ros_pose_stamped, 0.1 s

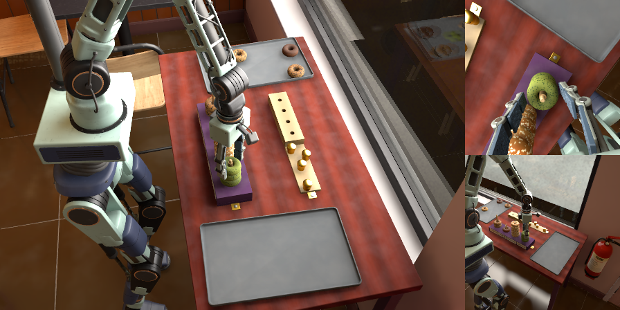R 372 -93 114, -1 0 -100, -59 -80 0, 66. Base. Camera 359 -908 1113, 2 64 -76, 100 -4 -1
pose: {position: {x: 0.3725, y: -0.0933, z: 0.1141}, orientation: {x: -0.950, y: 0.312, z: 0.003, w: 0.001}}
gripper: {position: 0.0663}
base: {forward: 0.0000, left: 0.0000, turn_left: 0.000}

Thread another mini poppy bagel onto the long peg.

pose: {position: {x: 0.3725, y: -0.0933, z: 0.1231}, orientation: {x: -0.950, y: 0.313, z: 0.003, w: 0.001}}
base: {forward: 0.0000, left: -0.0002, turn_left: 0.000}
